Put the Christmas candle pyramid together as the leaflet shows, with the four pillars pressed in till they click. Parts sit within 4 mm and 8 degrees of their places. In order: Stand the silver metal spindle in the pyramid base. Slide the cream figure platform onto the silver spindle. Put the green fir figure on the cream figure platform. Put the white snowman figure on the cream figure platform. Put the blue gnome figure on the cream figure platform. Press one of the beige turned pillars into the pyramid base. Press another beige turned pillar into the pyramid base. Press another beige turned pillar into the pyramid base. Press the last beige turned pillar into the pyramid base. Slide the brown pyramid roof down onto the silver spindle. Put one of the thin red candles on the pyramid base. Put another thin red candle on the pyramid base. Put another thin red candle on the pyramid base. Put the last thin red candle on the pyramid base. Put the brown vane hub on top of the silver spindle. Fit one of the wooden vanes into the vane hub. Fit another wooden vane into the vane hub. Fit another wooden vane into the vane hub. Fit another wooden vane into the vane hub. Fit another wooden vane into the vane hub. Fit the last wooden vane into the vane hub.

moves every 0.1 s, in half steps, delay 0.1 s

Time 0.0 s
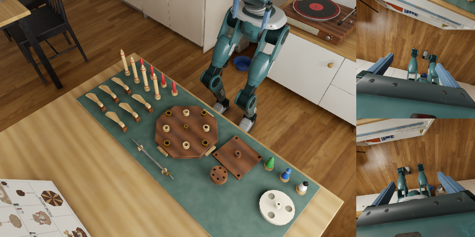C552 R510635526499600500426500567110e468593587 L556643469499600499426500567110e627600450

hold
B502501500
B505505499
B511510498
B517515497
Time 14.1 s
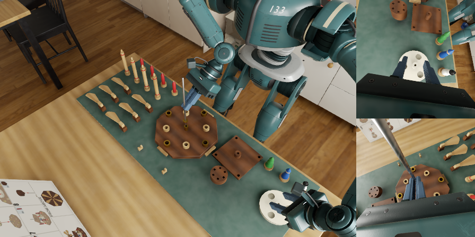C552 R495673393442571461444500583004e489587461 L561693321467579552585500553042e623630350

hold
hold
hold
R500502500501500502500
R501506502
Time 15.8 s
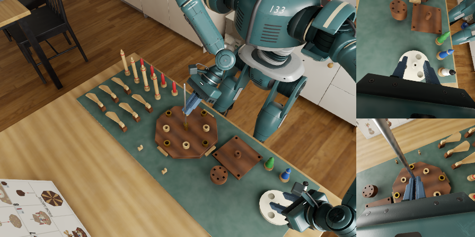C552 R495679394441571461444499583004e490591458 L562693321467579552585500553042e623630350

R500510500
hold
hold
R498502501500500500520
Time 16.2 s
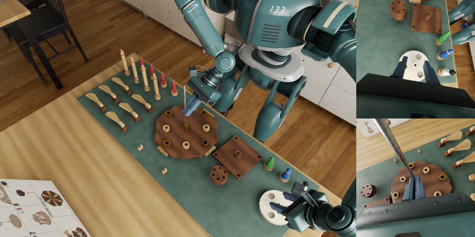C552 R495681394441571461444498583004e490592457 L561693321467579552585500553042e623630350

hold
hold
hold
hold
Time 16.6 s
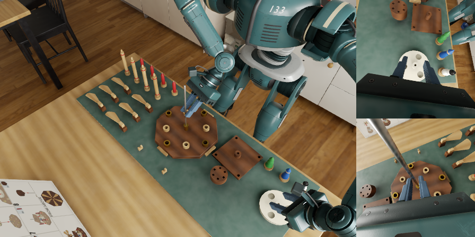C552 R495681394441571462444498583024e490592457 L561693321467579552585500553042e623630350

hold
hold
hold
L502510499
L504524501
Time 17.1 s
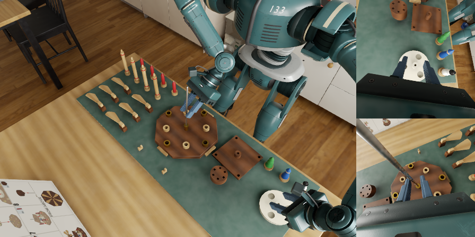C552 R495681394441571462444498583024e490592457 L561693321467579552585500553042e623630350

L504536501
L504538501
L502530499
L500518500
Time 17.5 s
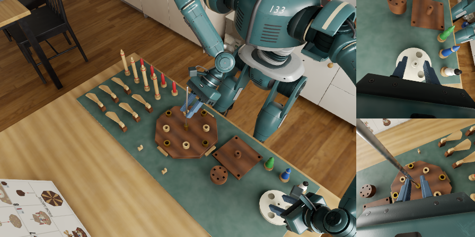C552 R495681394441571462444498583024e490592457 L563701321467579552585500553042e622634350

hold
hold
L500500500498500501460
L500500500500500500460
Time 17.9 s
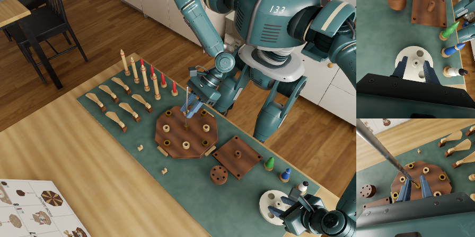C552 R495681394441571461444498583024e490592457 L562702321467579552585500553042e621634350

L500500500500500500460
hold
hold
hold
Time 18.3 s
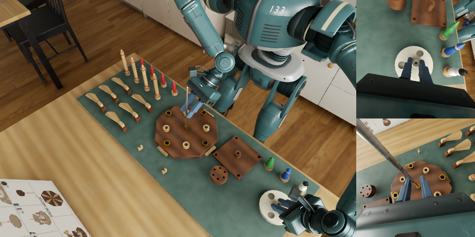C552 R495681394441571462444498583024e490592457 L562702321467579552585501553017e621634350

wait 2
R505494503 L500488500
R510488505 L499474503
R518480511 L489460512500498500500
R522474516500498500500 L476450524500496500500e521468501
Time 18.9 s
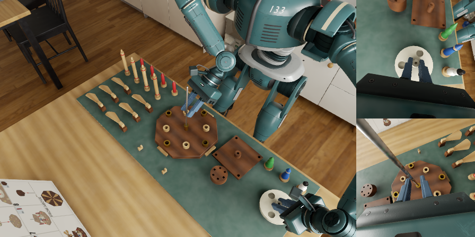C552 R496680394441571461444498583024e490591458 L562700321467579552585501553017e622633350

R526470521500488500500 L462436539500490500500
R525472526500476500500e494466533 L452424553500486500500
R522468531499466498500e484462549 L444420560500480500500
R517462534501462497500 L442422561502474499500
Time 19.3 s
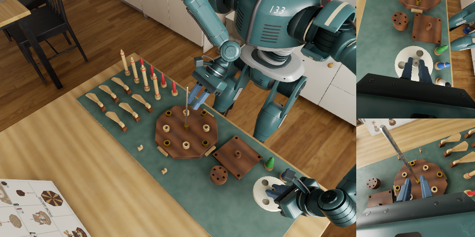C552 R502673399446571455435498576024e489583465 L554685330463579548580501560017e630625352

R507456534501460497500 L442424561502472499500
R498452532501460497540 L440422561502472499500
R490452528502460499500 L440424561500474500500
R487450525504460499500 L440428561500474500500e497470503
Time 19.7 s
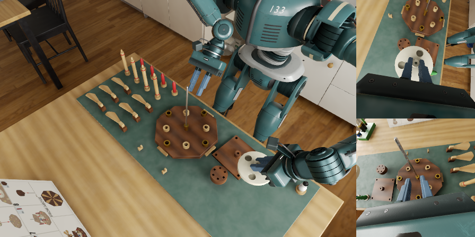C552 R503664406462572442416499554031e481577484 L541669343454579540566500575017e634620353

R485450524504460499500 L439430564503472501500e490462503
R485450526503462497500 L441432563503472501500e486462502
R485452526502462499500e478504602 L439432566500472500500
R486454523502462499500e473522593 L439434566500472500500
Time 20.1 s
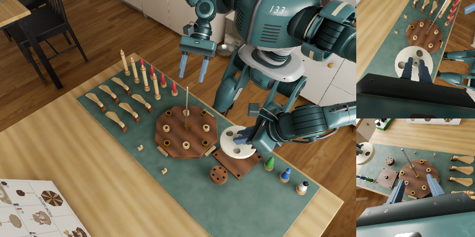C552 R500655411478574436405499532062e477575501 L530656355448579532553500585017e632614354

R489464518502470499500e474528569 L436436569502472499500
R491474511502480499500e482524543 L435438567502474499500
L436442569500472500500
R498496501 L435446571500472500500
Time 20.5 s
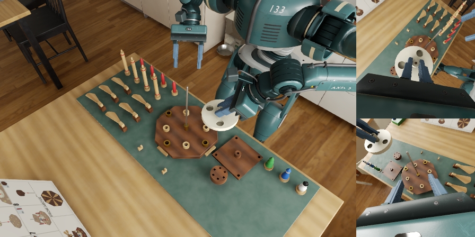C552 R498647415493575434401500510064e472580516 L515641370442579520533500594017e620600355

L433454574501472502500
L432464575501474502500e426430537
L437484571500476500500e427434542
L445504558502478499500e433448540
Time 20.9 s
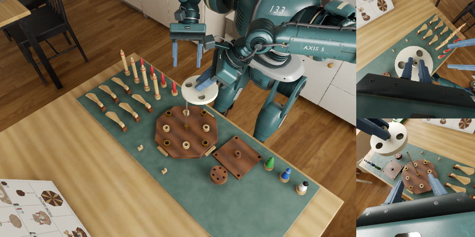C552 R498646415493575434401500510064e472580516 L503633384439579510516500599017e609589360

L462518538503482501500e450470529
L478524517501488502500
L494516506
hold
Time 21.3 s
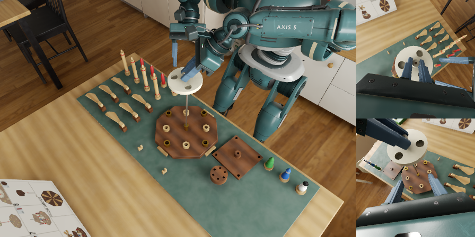C552 R498646415493575434401500510064e472580516 L494636393438578502503500600017e597582367

L500500500
hold
hold
L501500497
L507502496
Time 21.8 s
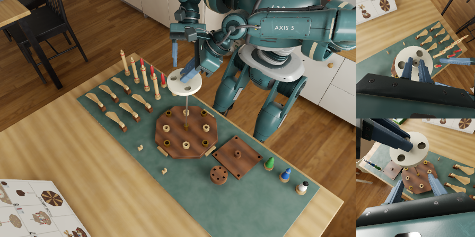C552 R498646415493575434401500510064e472580516 L494636393438578502503500600017e597582367

L508502493
L508502493
L506504494
L505508496
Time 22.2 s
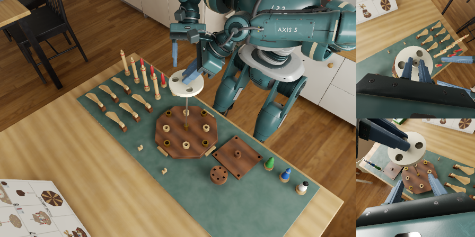C552 R498646415493575434401500510064e472580516 L495637392438578502503500600017e599583366

L502510499
L500510500
L500510500
L500510500
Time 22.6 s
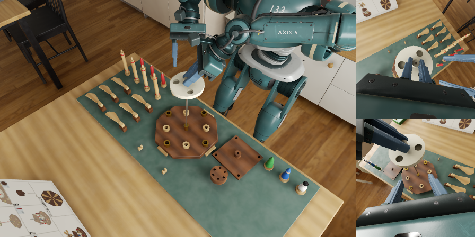C552 R498646415493575434401500510064e472580516 L496639391438578502503500600017e599583365

L500510500
L500510500
L500510500
L500508500498502501500
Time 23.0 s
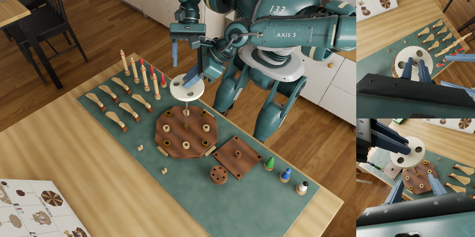C552 R498646415493575434401500510064e472580516 L496641391438578502503500600017e599584365

hold
L500500500500500500500
hold
hold
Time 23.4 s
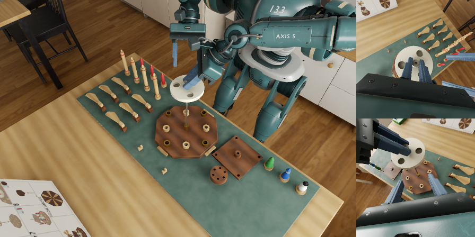C552 R498646415493575434401500510064e472580516 L496642391438578502503501600017e599584365

R489504512504506499470 L497510503
R476508524508516499500 L493524504
R458512551516534497500e492514528 L489548506e478504503
R447516576523548493500e491520538 L489564506e472506503
